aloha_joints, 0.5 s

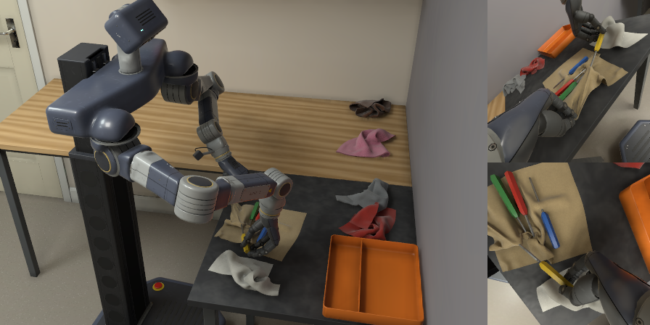R joints 23 88 -109 82 97 -80 30, 405 -115 53, -66 -34 -67, 60 31 -74, 10, tips 19 34 125, 18 60 127, 4 59 126, -13 49 122, -27 52 110. L joints 88 63 -143 138 2 -58 65, 280 139 29, -2 -9 -100, -96 28 0, 0, tips 16 -47 123, 25 -53 127, 4 -47 125, -13 -47 122, -27 -49 109. Torso joints 539. Base. Camera 761 -1295 1129, -25 81 -54, 96 29 -1
[1.538, 1.103, -2.501, 2.415, 0.030, -1.005, 1.126, 0.00, 0.016, -0.047, 0.123, 0.025, -0.053, 0.127, 0.004, -0.047, 0.125, -0.013, -0.047, 0.122, -0.027, -0.049, 0.109, 0.402, 1.542, -1.908, 1.429, 1.685, -1.396, 0.525, 0.11, 0.019, 0.034, 0.125, 0.018, 0.060, 0.127, 0.004, 0.059, 0.126, -0.013, 0.049, 0.122, -0.027, 0.052, 0.110, 0.539, 0.000, 0.000, 0.000]

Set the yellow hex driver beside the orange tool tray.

[1.536, 1.111, -2.494, 2.422, 0.042, -1.014, 1.122, 0.00, 0.017, -0.064, 0.115, 0.020, -0.036, 0.120, 0.005, -0.041, 0.123, -0.013, -0.047, 0.122, -0.027, -0.049, 0.109, 0.485, 1.599, -1.920, 1.691, 1.509, -1.196, 0.741, 0.00, 0.015, 0.074, 0.104, 0.020, 0.030, 0.113, 0.005, 0.044, 0.119, -0.013, 0.050, 0.122, -0.027, 0.052, 0.110, 0.536, 0.000, 0.000, 0.000]
